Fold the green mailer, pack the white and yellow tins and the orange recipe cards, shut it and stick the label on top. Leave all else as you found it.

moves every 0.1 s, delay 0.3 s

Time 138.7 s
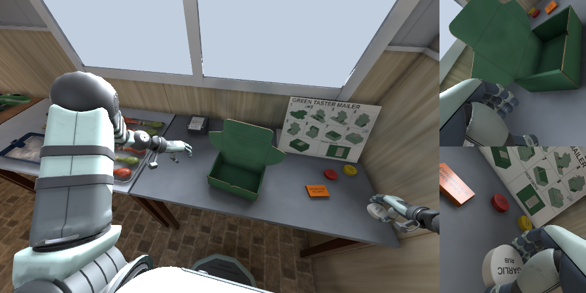C550 R652652302500600505512495599052t512504604i518568605m503568605r490562602e624558233 L459638351512599506413514454045t513489604i518433605m503432605r489432602e441540309

R449496516
R449499516t500519499m501493499
R448499516
R448499516
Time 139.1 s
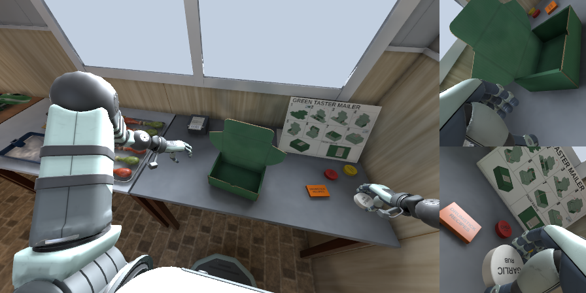C550 R634643308501600505513495599052t512504604i518568605m503568605r490562602e620545235 L460638351512599506413514454045t513489604i518433605m503432605r489432602e442539309

R448499516
R448499516
R448499516e481496534
R449499515
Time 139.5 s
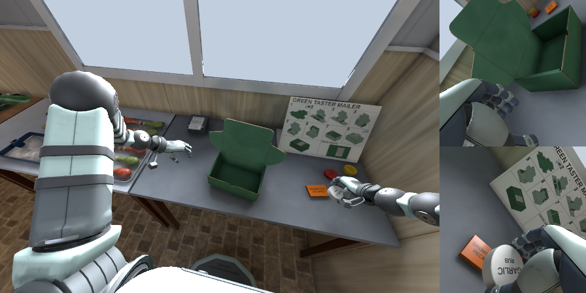C550 R611643316501600505513495599052t512504605i518568605m503568605r490562602e615541244 L460638351512599506413514454045t513489604i518433605m503432605r489432602e442539309

R449499515501500499500
R448499516
R449499516
R449499517
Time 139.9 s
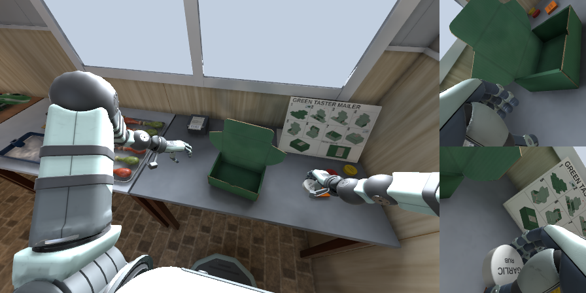C550 R586644324501600505513495599052t512504605i518568605m503568605r490562602e603538262 L460638351512599506413514454045t513489604i518433605m503432605r489432602e442539309

R449499516
R449499516
R449499516
R449499516
